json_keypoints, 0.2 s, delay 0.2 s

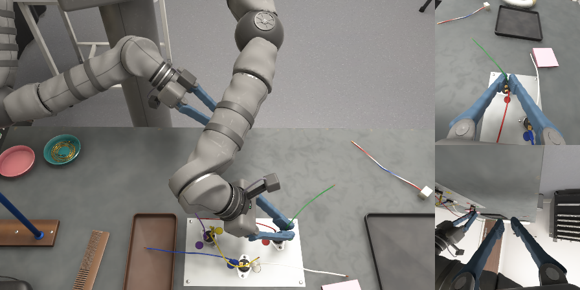R 431 143 95, 57 63 -52, -81 52 -26, 16. L 703 192 48, 26 67 -70, 93 -36 0, 3. Camera 950 -39 805, -54 18 -82, 30 95 0
{"right": {"points": [361.8, 67.3, 157.7, 445.4, 133.5, 99.6, 415.9, 152.5, 90.2]}, "left": {"points": [672.2, 111.6, 131.6, 713.9, 188.1, 48.2, 692.3, 196.3, 48.1]}}

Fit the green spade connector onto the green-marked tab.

{"right": {"points": [363.4, 67.3, 157.0, 446.9, 133.4, 98.8, 417.4, 152.5, 89.5]}, "left": {"points": [672.2, 112.6, 131.9, 711.8, 188.5, 47.2, 692.8, 195.7, 47.2]}}
